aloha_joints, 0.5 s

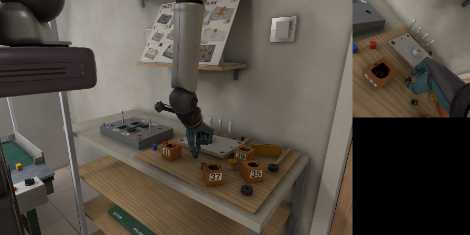R joints 20 72 4 110 -34 -37 -8, 469 -34 41, 1 0 -100, 93 37 1, 1, tips 15 35 124, 16 58 125, 6 44 65, -10 41 57, -22 41 52. Torso joints 875. Base. Camera -9 -557 380, 58 76 -29, 80 -60 -1
[0.350, 1.259, 0.064, 1.926, -0.601, -0.653, -0.131, 0.01, 0.015, 0.035, 0.124, 0.016, 0.058, 0.125, 0.006, 0.044, 0.065, -0.010, 0.041, 0.057, -0.022, 0.041, 0.052, 0.875, 0.000, 0.000, 0.000]

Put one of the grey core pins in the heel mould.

[0.128, 1.076, 0.133, 2.055, -0.459, -0.583, -0.171, 0.00, 0.016, 0.048, 0.120, 0.018, 0.045, 0.121, 0.006, 0.045, 0.063, -0.010, 0.041, 0.057, -0.021, 0.041, 0.051, 0.875, 0.000, 0.000, 0.000]
